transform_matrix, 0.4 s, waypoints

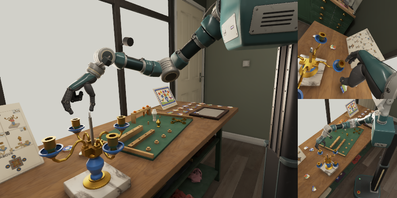R 612 16 256, 0 5 -100, 77 63 3, 55, tips 15 12 124, 24 82 125, 6 83 126, -10 40 66, -21 39 59. Base. Camera 248 552 399, 19 -96 -19, -98 -18 -4
matrix: -0.635 0.773 -0.003 0.612 0.772 0.634 0.048 0.016 0.039 0.028 -0.999 0.256; gripper: 0.055; thumb: 0.015 0.012 0.124; index: 0.024 0.082 0.125; middle: 0.006 0.083 0.126; ring: -0.010 0.040 0.066; little: -0.021 0.039 0.059
base: 0.000 0.000 0.000

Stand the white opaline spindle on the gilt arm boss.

matrix: -0.200 0.980 0.017 0.570 0.979 0.199 0.035 -0.128 0.030 0.024 -0.999 0.256; gripper: 0.056; thumb: 0.015 0.011 0.124; ring: -0.010 0.040 0.065
base: 0.000 0.000 -0.001
